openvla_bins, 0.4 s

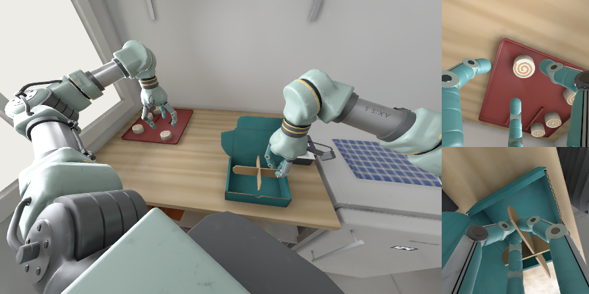R 177 69 457, 1 73 68, -91 29 -29, 1, tips 0 -7 146, 10 5 146, -6 4 146. L -243 -110 627, 5 72 70, -73 50 -47, 72, tips 0 44 147, 39 -22 147, -38 -21 146. Base. Head 36 44. Camera 1331, 0 -72 -70

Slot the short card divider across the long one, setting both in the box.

128 128 128 128 128 128 0 128 128 128 128 128 128 128 128 128 120 126 136 128 128 133 129 128 128 128 128 128 128 128 128 128 128 128 128 128 128
